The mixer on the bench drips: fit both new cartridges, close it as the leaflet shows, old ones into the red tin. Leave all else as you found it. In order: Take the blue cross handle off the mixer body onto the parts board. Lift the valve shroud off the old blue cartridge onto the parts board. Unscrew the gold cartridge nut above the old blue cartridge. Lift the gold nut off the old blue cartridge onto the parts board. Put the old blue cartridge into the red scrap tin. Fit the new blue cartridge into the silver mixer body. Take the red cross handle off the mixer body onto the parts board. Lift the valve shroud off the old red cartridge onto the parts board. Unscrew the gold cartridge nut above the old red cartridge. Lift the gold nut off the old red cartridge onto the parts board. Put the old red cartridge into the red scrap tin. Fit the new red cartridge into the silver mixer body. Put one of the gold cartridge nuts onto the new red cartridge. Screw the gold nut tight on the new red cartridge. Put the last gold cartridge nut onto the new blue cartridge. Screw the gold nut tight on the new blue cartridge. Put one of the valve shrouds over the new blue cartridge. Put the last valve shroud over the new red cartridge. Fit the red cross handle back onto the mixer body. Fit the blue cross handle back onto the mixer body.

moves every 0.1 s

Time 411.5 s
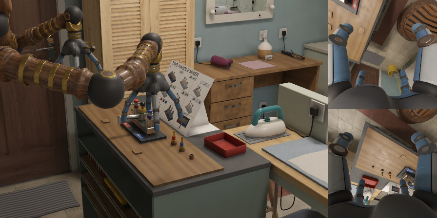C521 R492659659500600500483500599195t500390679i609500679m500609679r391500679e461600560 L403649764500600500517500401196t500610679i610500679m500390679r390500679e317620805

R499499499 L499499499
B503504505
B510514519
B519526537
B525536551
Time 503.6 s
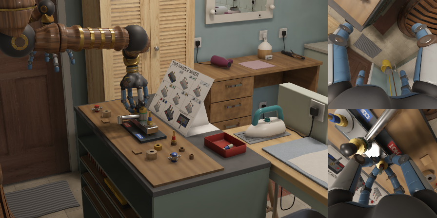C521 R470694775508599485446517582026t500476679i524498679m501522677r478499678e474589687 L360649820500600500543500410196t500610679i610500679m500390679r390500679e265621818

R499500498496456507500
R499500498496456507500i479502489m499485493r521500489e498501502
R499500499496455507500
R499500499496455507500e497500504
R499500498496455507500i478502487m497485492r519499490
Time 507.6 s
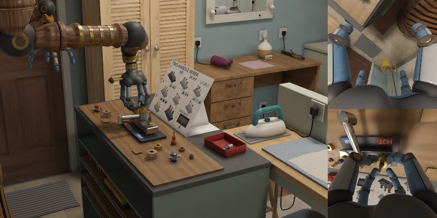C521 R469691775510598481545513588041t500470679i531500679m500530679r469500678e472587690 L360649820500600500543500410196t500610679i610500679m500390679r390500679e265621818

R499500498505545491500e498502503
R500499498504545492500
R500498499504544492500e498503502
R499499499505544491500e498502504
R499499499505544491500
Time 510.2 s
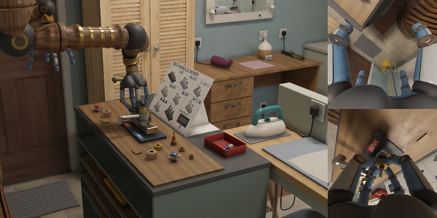C521 R469694775509598484591499540027t500477679i522499678m499524678r475499679e473589688 L360649820500600500543500410196t500610679i610500679m500390679r390500679e265621818

R500499499496456508500
R500499499496455507500i487500494m502489495r515502492e497501505
R500499499496455507500
R500499499495456507500e496501506
R500499499495456508500m501491496
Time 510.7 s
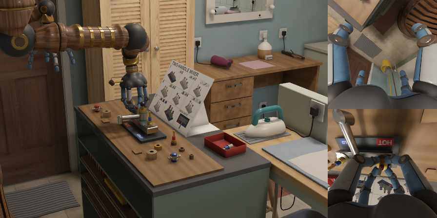C521 R469694775509598484528513595027t500476679i523498679m500523677r476499678e473588688 L360649820500600500543500410196t500610679i610500679m500390679r390500679e265621818

R500499499496455508500e498501503
R500500499496455508500
R499500499495456507500t500512494m499492497r513502494e496501505
R499500499496456507500t500511494i485502492m498492497r512501494
R499500499496455507500e497500505
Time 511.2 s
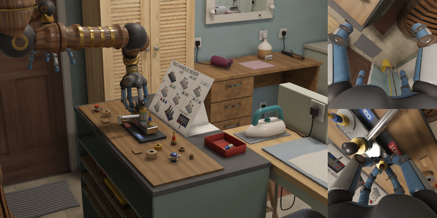C521 R470694774509598484444518581027t500476679i524498679m501523677r477499677e474588688 L360649820500600500543500410196t500610679i610500679m500390679r390500679e265621818

R499500499495455508500
R499500499495456508500
R499500499496456508500t500512494i484500492r511500495e497501505
R499500499496455507500
R499500499496455507500
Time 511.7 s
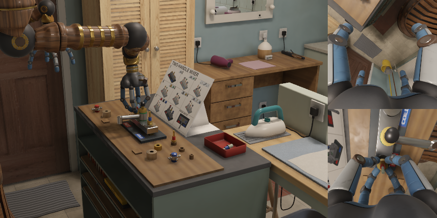C521 R470693774509598483401510507027t500477679i524500679m501524678r478500676e473587688 L360649820500600500543500410196t500610679i610500679m500390679r390500679e265621818

R499500499496456508500e497502505
R499501499496456508500t500510494i483498490m498489495r509499496
R498501499496455508500
R498501499496456507500e497502505
R498501499496459507500
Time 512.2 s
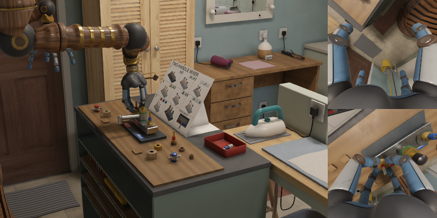C521 R470693775509598484430494429027t500478677i524500679m501525679r478501676e473588688 L360649820500600500543500410196t500610679i610500679m500390679r390500679e265621818

R498500498496465506500
R499501498497475504500t500509496i483498491m498487493r509497496e497502504
R499501498498485503500t500505498i490499495m499492496r506498498
R498500498499494501500t500501500i498499500m501499500r501500500
R498500498500499500500t500499500i501499500m501501500r500500499
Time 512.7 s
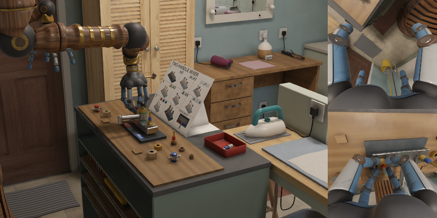C521 R470693775509598483466487407028t500478677i524501679m500526679r477501677e473587689 L360649820500600500543500410196t500610679i610500679m500390679r390500679e265621818

R499500498t500499500i501499500m501502500r499500500
R499499498t500498499i502500499m500502499r498500499
Rt500498500m500503500r497500500
R499498499500503499500t500496499i504500499m500503500r496500500
R499496499500509498500t500497500i503500500r499500500
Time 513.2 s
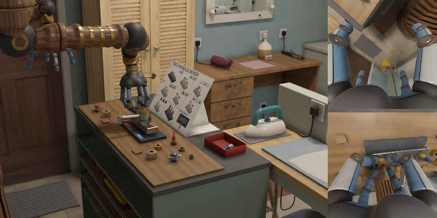C521 R469693775509598483462487408036t500474677i528501679m501529679r473501677e473587689 L360649820500600500543500410196t500610679i610500679m500390679r390500679e265621818

R499495499500517496500t500497501i503500500m500502500r499500501
R500495499501529494500t500498501r498500501e495499508
R499496499503538492500t500498501i501499500r497499502e496499507
R499497499504542491500t500498501m499500500e497498504
R499499499504544492500
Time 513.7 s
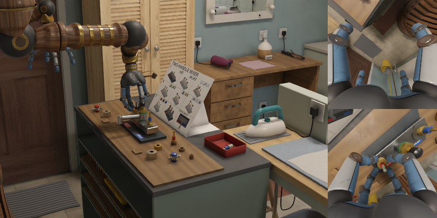C521 R469691775510598481413499450041t500470679i530500679m500531679r470500679e472586690 L360649820500600500543500410196t500610679i610500679m500390679r390500679e265621818

R500499499504544492500e497503504
R500500498505544491500r499500500
R499499499505544491500e498500503
R499499499504545491500
R499498499504545491500e497500503
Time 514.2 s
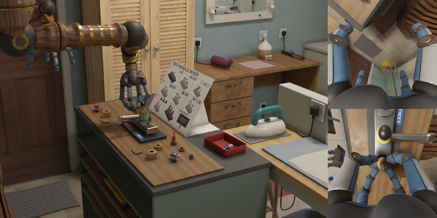C521 R469691775510598481408516535041t500470679i530500679m500531679r469500679e472586690 L360649820500600500543500410196t500610679i610500679m500390679r390500679e265621818

R499499498505544491500
R500499498505544491500e499502501
R500499498505544492500
R500499499504544492500e497500503
R500499499504544492500
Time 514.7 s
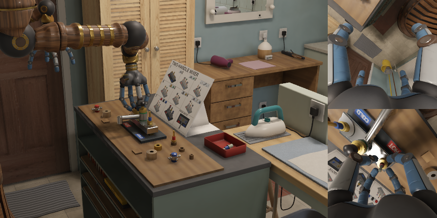C521 R469691775510598481470521593041t500470679i530500679m500531679r469500679e472586690 L360649820500600500543500410196t500610679i610500679m500390679r390500679e265621818

R499499499505544491500e498501503
R499500498505545491500
R499499498504545491500e497501504
R500499499504544492500
R500499499505544492500e498502504
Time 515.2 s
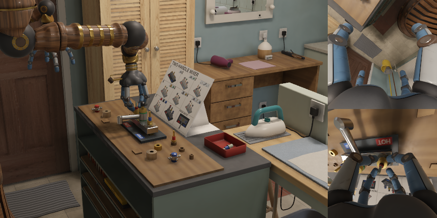C521 R469691775509598480555511583041t500470679i530500679m500531679r469500679e472586691 L360649820500600500543500410196t500610679i610500679m500390679r390500679e265621818

R500499498505544491500
R499498498505544491500e499501501
R499499498505544491500
R499499499505544491500e498501503
R499500499505544492500
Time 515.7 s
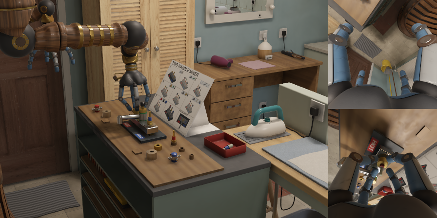C521 R469691775510598481599492512041t500470679i530500679m500531679r469500679e472586690 L360649820500600500543500410196t500610679i610500679m500390679r390500679e265621818

R500499499505544492500e498501504
R500501498505544492500
R500502498505542492500e499503501
R500504497505537494500t500503500i497500500m500496500r503500500
R499503498504526496500t500505500i495500500m500495500r504500500
